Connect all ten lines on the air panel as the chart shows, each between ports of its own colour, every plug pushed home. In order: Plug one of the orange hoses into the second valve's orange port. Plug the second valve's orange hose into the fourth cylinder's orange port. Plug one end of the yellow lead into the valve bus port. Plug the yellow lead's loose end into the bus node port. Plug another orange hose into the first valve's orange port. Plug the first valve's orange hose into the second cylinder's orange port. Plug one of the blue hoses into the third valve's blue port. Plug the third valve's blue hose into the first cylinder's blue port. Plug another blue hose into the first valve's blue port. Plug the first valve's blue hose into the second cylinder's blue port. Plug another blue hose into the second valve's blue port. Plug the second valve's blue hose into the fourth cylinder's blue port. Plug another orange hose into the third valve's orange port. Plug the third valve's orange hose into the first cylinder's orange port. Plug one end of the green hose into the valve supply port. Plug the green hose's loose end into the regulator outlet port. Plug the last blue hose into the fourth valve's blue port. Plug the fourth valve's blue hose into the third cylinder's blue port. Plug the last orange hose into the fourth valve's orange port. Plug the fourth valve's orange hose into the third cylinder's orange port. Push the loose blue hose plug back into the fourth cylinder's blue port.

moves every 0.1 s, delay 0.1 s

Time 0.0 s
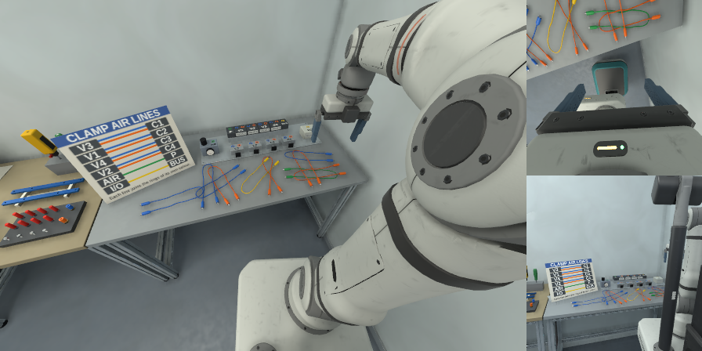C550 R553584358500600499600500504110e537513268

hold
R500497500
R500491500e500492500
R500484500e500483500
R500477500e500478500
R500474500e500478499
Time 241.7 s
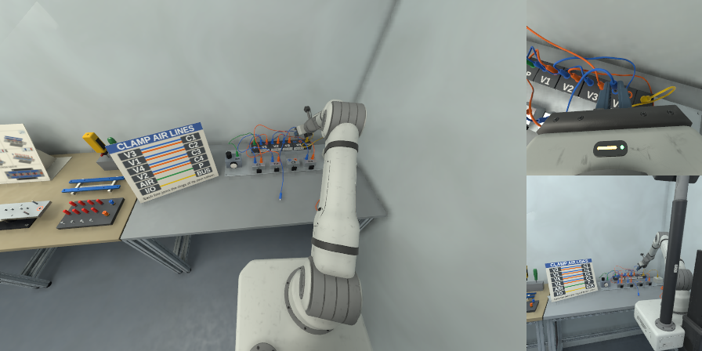C550 R549657466469575559589500546012e553565353

hold
hold
hold
hold
hold
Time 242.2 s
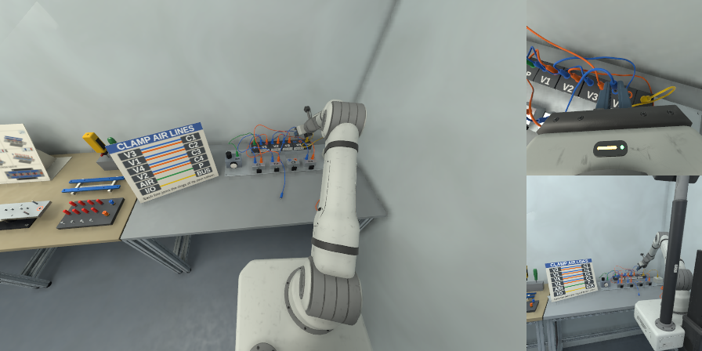C550 R549657466469575559589500546012e553565353

hold
hold
R500511500501500500500
R500522501502500501500
R500523501502500501500
R500515500
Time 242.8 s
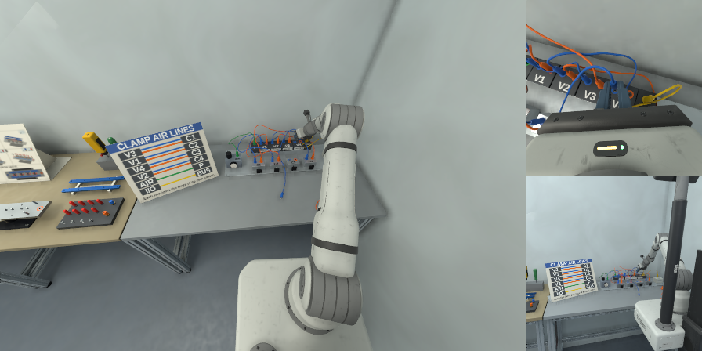C550 R548662467469574560589500546012e553567355

R500507499
R500505499
R500505500
R500506500
R500507500
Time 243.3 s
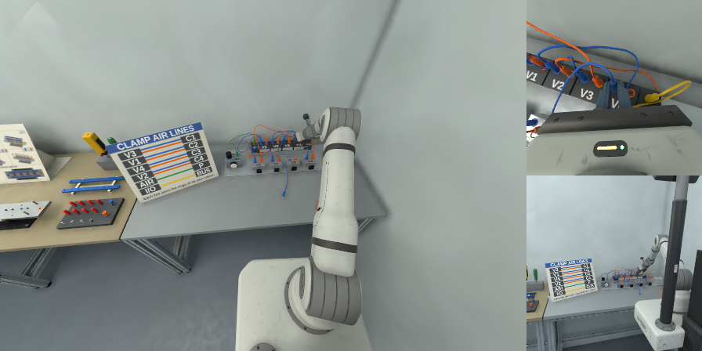C550 R548667467468573560588500547012e553570356

R500511500
R500513500
R500517500
R500518500
hold
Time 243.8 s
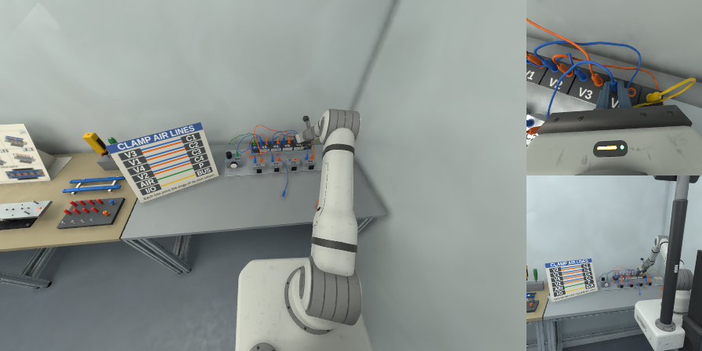C549 R548670467468572562588500547012e554572357

R500506500
R500498500
R500497500
hold
hold
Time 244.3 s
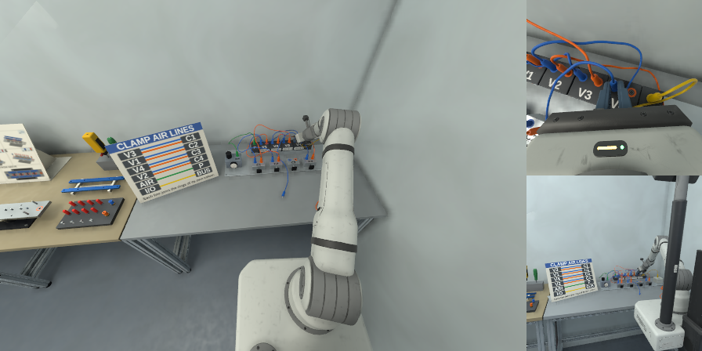C550 R548669467468573560589500546012e553571356

R500498499
R500499499500500500510
hold
hold
hold
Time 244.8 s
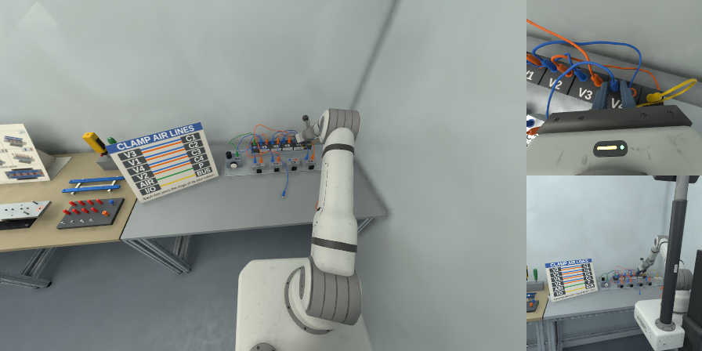C550 R548669467468573560589500546022e553571357

R501499498
R505487490
R510474480500501500507
R511469474495504497500
R509473472488508495500
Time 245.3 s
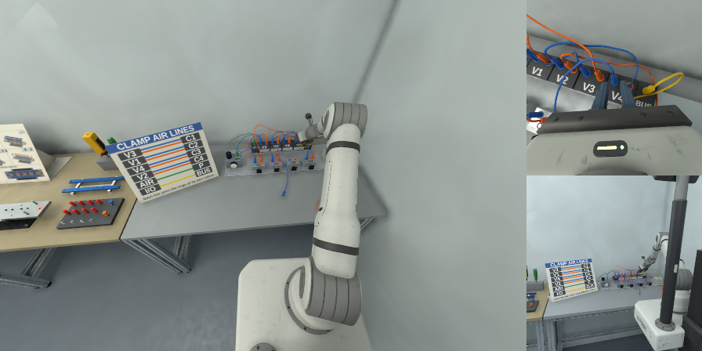C550 R551662461469574560589500545022e554565353

R504479470485510494500
R500485466484511494500
R495491463483511494500
R491498462483510495500
R489503462483510495500
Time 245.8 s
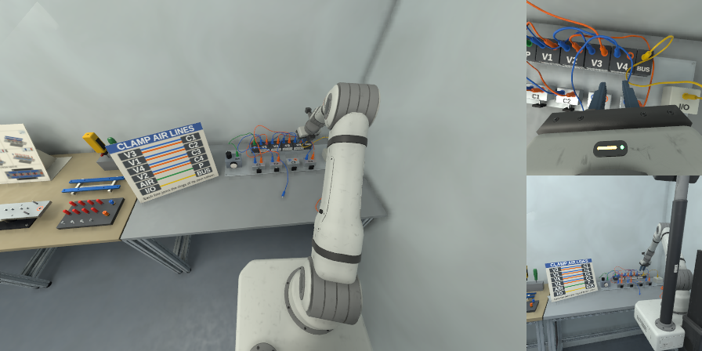C550 R552654444487590542596500529029e549549343

R488506463482511496500
R487507464482511496500
R486509464482511497500
R485510464482511498500
R485511464483511499500
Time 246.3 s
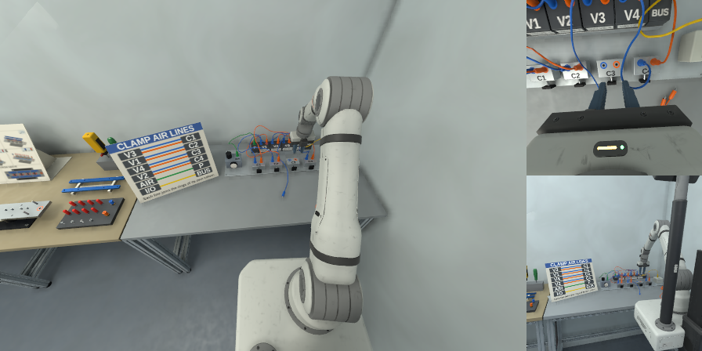C550 R545657424499599513600500509029e542545340

R484512465483510500500
R484512465483510501500
R485513466482511501500
R485513465482511502500
R485514465483510503500
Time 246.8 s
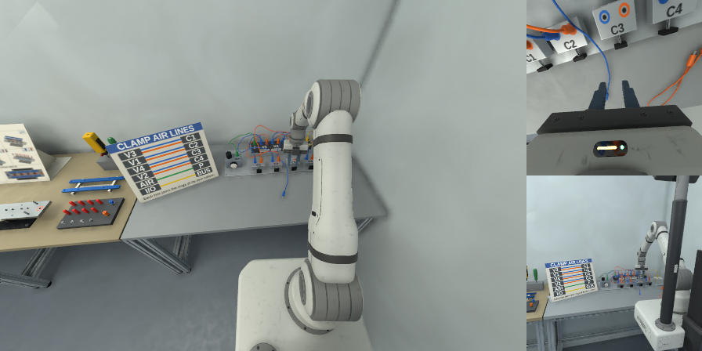C550 R537663406498598482599500489029e538547342

R485514465483510503500
R486516466483510504500
R487518469484511505500
R491523476485510505500
R494525484487508504500
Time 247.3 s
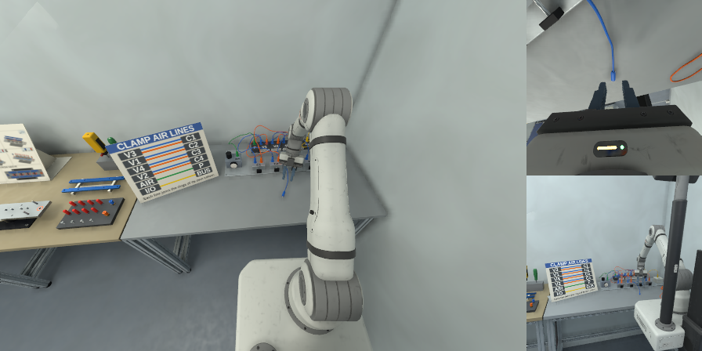C550 R529672388486588455596500471029e537553347

R497518493492505503500
hold
hold
R500499499500500500500
R499501499498500500500
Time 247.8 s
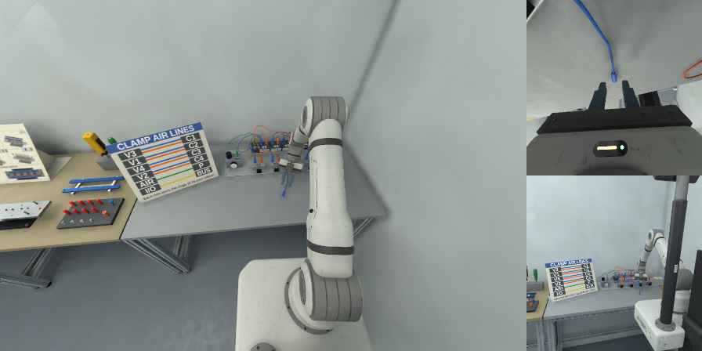C550 R528678386480583448594500465029e539560352

R497504493493500502500
R495507487489500505500
R495510485487500506500
R495511487487500505500
R497512492490500503500
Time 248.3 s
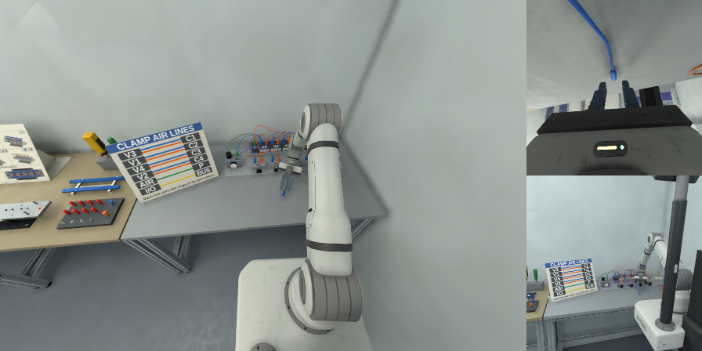C550 R526681380475572435594500465029e539567356

R498512496493500502500
R500511498
R500509499
R500505499
hold
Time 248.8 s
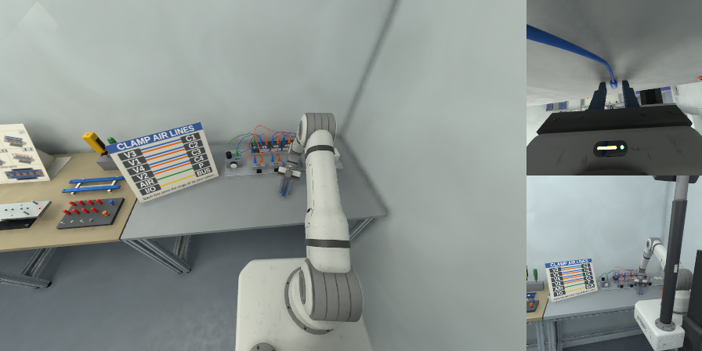C550 R526687379474566429594500465029e540576360

hold
R500500500500501500471
hold
hold
hold
hold
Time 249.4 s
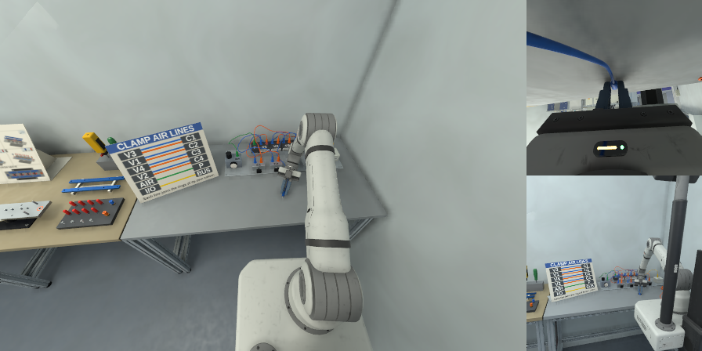C550 R526687379473566430593500464012e540576360

hold
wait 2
R501485503503499500500
R501471506506498499500
R502463507511497496500
R502463508515496495500
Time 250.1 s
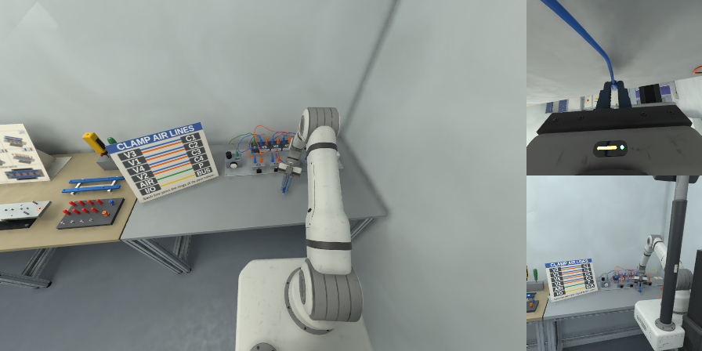C550 R526679380475570433594501466012e539570358

R502462510517496495500
R502462511518496495500
R502464513518496495500
R503465514518496495500
R503465515518496495500
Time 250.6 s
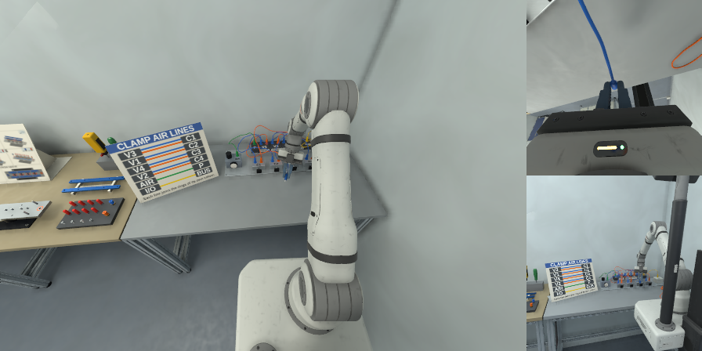C550 R527660386487590458596502473012e536547342

R503465516518496495500
R503466517518496495500
R504467517518495496500
R504467519518495496500
R505468521519496496500
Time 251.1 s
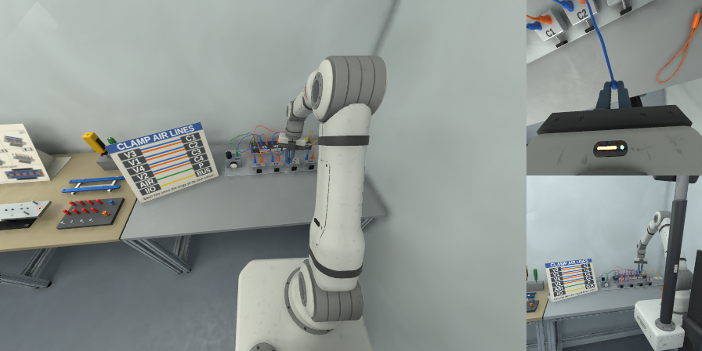C550 R529642395496599489598502482012e535532326

R505472525519496497500
R507477528518495497500
R508486532518495497500
R509496534519496497500
R508508534519496497500
